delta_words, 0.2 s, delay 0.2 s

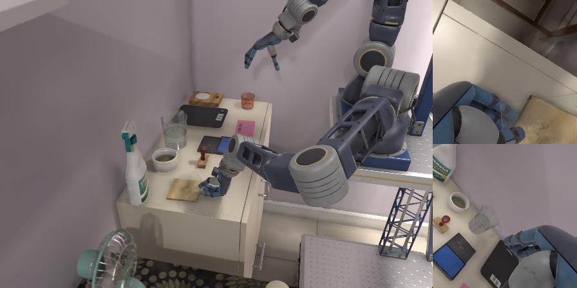R 150 442 1135, 0 100 0, -98 0 22, 81, tips 13 -10 103, 18 89 104, 3 90 105, -11 90 102. L -44 751 878, -84 43 32, -41 -90 15, 9, tips 14 -29 104, 18 -51 106, 0 -50 105, -10 -45 101. Camera 1580, 0 55 83, 100 0 0

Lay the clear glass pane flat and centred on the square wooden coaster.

R right 0 L left 5 down 2 away 2 tipnear 4 tipright 11 open 21t499510501i500492499m505484500r500485501
